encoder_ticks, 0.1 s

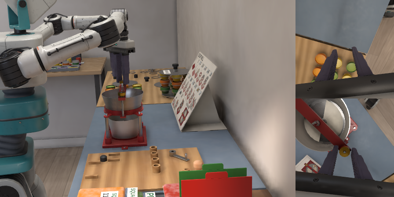R joints 107 -1 -89 72 -74 95 -132, 446 67 215, 0 0 -100, -44 90 0, 36. L joints 120 60 -117 85 -76 90 -56, 491 408 178, 1 0 -100, -98 -22 -1, 40. Torso joints 376. Base. Camera 150 -1562 571, 23 94 -26, 97 -25 -4
3266,2035,1030,2869,1210,3131,548,36,3410,2728,720,3010,1187,3078,1410,40,376,0,0,2048

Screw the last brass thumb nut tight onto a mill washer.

3266,2032,1031,2867,1207,3137,513,0,3410,2728,719,3010,1187,3077,1410,40,376,0,0,2048
